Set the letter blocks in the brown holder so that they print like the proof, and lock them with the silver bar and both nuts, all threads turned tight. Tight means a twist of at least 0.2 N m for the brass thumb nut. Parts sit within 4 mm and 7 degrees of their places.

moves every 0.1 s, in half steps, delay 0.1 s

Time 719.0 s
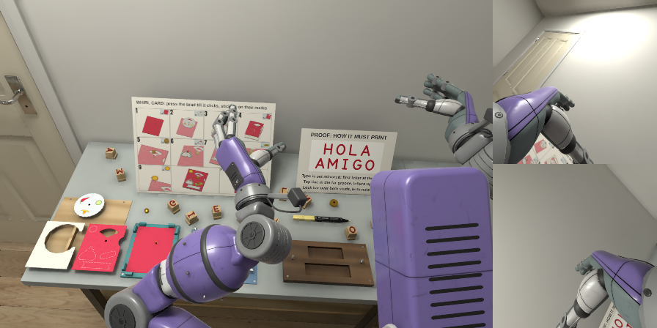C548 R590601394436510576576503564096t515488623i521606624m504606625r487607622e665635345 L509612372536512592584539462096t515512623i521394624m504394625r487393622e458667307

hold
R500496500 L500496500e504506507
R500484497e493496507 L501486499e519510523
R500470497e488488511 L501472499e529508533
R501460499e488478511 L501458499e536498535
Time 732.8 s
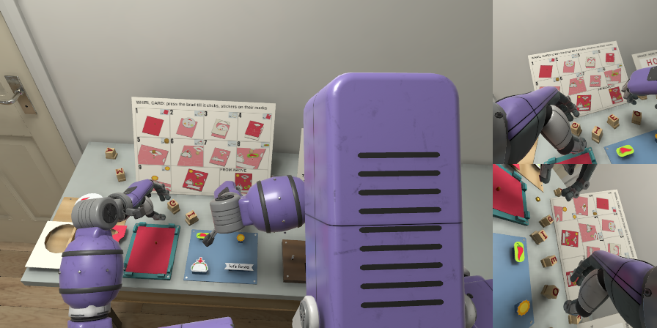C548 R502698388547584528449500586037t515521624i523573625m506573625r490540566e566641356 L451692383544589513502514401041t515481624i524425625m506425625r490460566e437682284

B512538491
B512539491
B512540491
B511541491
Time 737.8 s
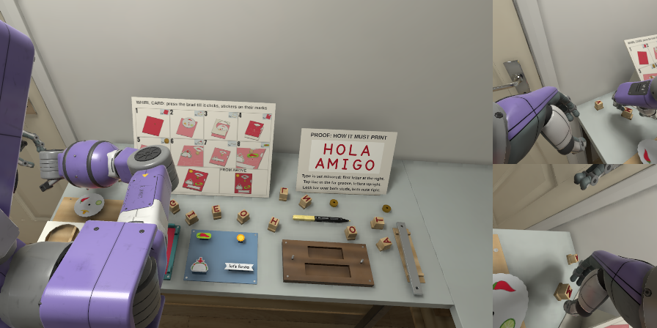C548 R402709426552584518467500594037t515521624i523573625m506573625r490540566e455647374 L354692424545589505482514403041t515481624i524425625m506425625r490460566e320682330

R508526526499496501500
R512534527500496500500
R514530520500496500500t500503500i500498500m500498500
R514528512t500505500i500493500m500492500
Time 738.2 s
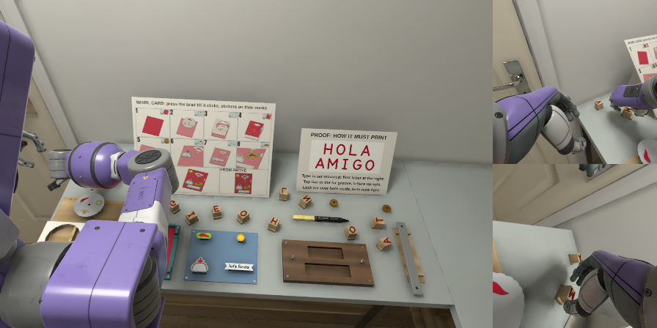C548 R404713430551584519465500594037t515521624i523573625m506573625r490540566e455649373 L354692424545589505482514403041t515481624i524425625m506425625r490460566e320682330

R515522507t500505500m500491500e507504499
R508514503t500505500m500496500
Rt500504500i500496500m500497500
Rt500501500i501500500m501500500
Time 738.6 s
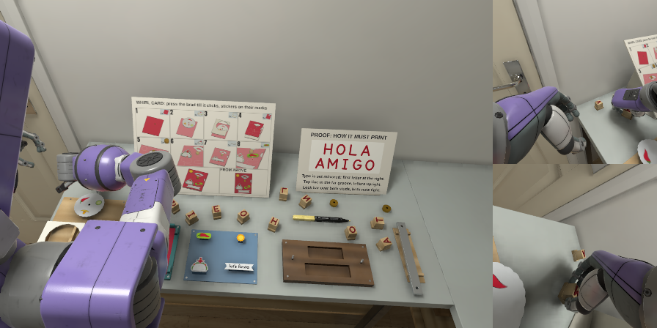C548 R406718432551584519464500593025t515526624i523566625m506565625r490540566e456650373 L354692424545589505482514403041t515481624i524425625m506425625r490460566e320682330

Rt501510497i500496499m500495498r500500498
Rt502520493i499491497m500491496r500500497
Rt502523493i498489497m499489496r500500497
R500496500i498488497m499489496r500500497 L501496501t500498500i500502500m500502500
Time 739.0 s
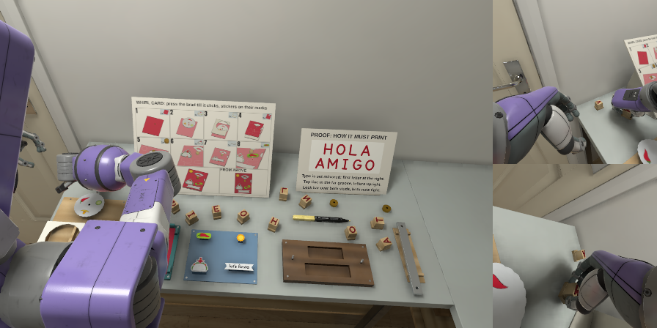C548 R406718432551584519464500593021t516529624i524565625m507565625r490540564e456650373 L354692424545589505482514403041t515481624i524425625m506425625r490460566e320682330

R501474499t502520494r500500497 L504478504500506503500t500496500
R500452494t502519494i499489497r500500497 L513464510501514510500t500498500
R499440476t501517495i499491497m500491497r500500497 L528476520504528518500t500496500i500502500m500502500
R502448451t501516495i499492497m500492497r500501497 L542504529504542527500t500501500i500500501m501500500
